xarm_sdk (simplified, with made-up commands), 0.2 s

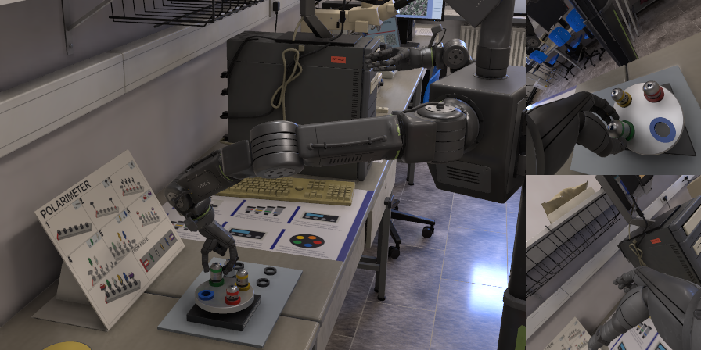R 443 -272 471, 48 86 -15, 87 -49 -6, 81, tips 13 -10 103, 18 89 104, 3 90 105, -11 90 102, -24 88 86. L 507 354 97, 12 15 -98, 64 75 19, 29, tips 12 -19 104, 20 -61 105, 4 -60 105, -9 -36 47, -18 -35 42. Base. Camera -402 1450 871, 54 -76 -36, -81 -58 0
right.set_servo_cartesian([442.7, -272.3, 470.8, -157.5, -80.4, 38.1])
right.set_gripper_position(850)
right.move_thumb(12.5, -10.4, 103.3)
right.move_index(17.8, 89.0, 104.3)
right.move_middle(3.3, 89.6, 105.3)
right.move_ring(-10.6, 89.9, 102.2)
right.move_little(-23.6, 87.8, 85.8)
left.set_servo_cartesian([507.3, 353.7, 97.3, 168.8, -0.1, 139.7])
left.set_gripper_position(303)
left.move_thumb(12.0, -19.4, 104.3)
left.move_index(19.5, -60.9, 104.9)
left.move_middle(3.7, -60.4, 104.9)
left.move_ring(-8.5, -35.8, 46.8)
left.move_little(-18.0, -35.0, 42.4)
base.move(0.0, 0.0, 0.0)

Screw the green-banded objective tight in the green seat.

right.set_servo_cartesian([442.5, -272.0, 470.9, -157.8, -80.4, 38.4])
left.set_servo_cartesian([506.9, 354.3, 97.7, 169.3, 0.0, 177.7])
left.set_gripper_position(325)
left.move_thumb(12.0, -16.8, 104.3)
left.move_index(19.6, -60.9, 104.8)
left.move_middle(3.8, -60.2, 104.8)
left.move_ring(-8.5, -33.8, 51.8)
left.move_little(-17.0, -33.0, 45.4)
base.move(0.0, 0.2, 0.0)
